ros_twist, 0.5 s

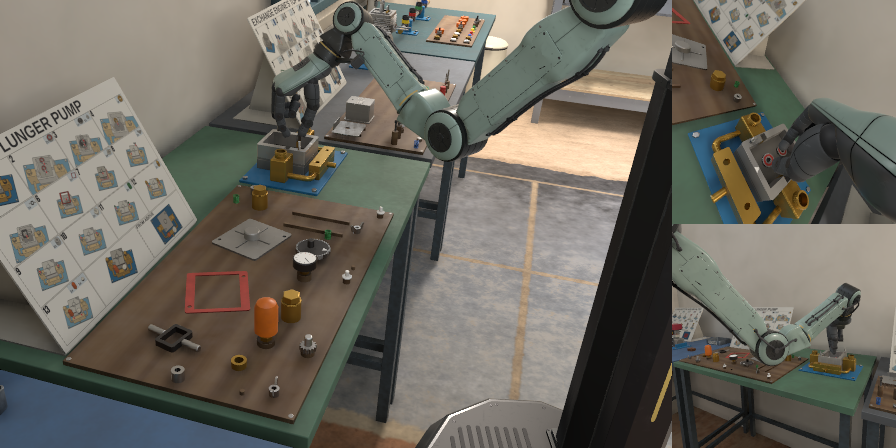R 576 -369 891, 0 0 -100, 97 25 0, 5, tips 20 39 149, 21 74 150, 8 53 89, -14 48 80. Base. Camera 496 1088 1458, -2 -88 -48, -100 -1 6

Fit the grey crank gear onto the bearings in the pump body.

twist: {linear: {x: 0.000, y: 0.000, z: 0.022}, angular: {x: 0.00, y: 0.00, z: 0.00}}
gripper: {position: 0.005}
thumb: {thumb_x: 0.000, thumb_y: 0.000, thumb_z: 0.000}
index: {index_x: 0.000, index_y: 0.000, index_z: 0.000}
middle: {middle_x: 0.000, middle_y: 0.000, middle_z: 0.000}
ring: {ring_x: 0.000, ring_y: 0.000, ring_z: 0.000}
cmd_vel: {linear: {x: 0.000, y: 0.000}, angular: {z: 0.000}}
